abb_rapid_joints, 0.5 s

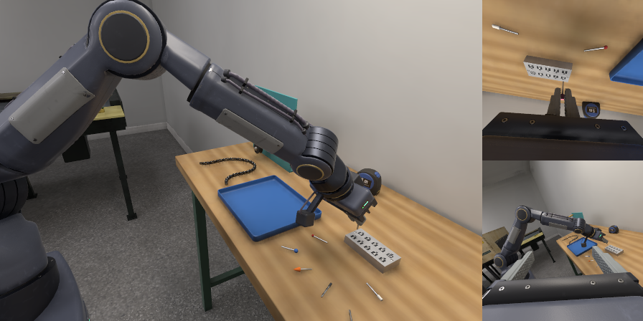R joints 63 10 21 103 57 99 71, 376 -288 315, 30 95 -7, 91 -31 -29, 110. L joints -26 60 -9 70 -49 27 60, 698 8 75, 62 -2 -78, -5 100 -7, 7. Torso joints 511. Camera 275 -281 429, 41 80 -44, 89 -45 0
T_ROB_R: MoveAbsJ [62.6,9.8,21.0,103.2,56.5,99.2,71.2], vmax, fine, tool0;
T_ROB_R: g_MoveTo 110.0;
T_ROB_L: MoveAbsJ [-25.9,59.9,-9.4,70.0,-48.7,27.3,59.9], vmax, fine, tool0;
T_ROB_L: g_MoveTo 7.0;
Set_torso [510.8];

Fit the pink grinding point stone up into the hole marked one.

T_ROB_L: MoveAbsJ [-30.1,60.6,-15.7,73.7,-54.2,21.0,64.0], vmax, fine, tool0;
T_ROB_L: g_MoveTo 5.7;
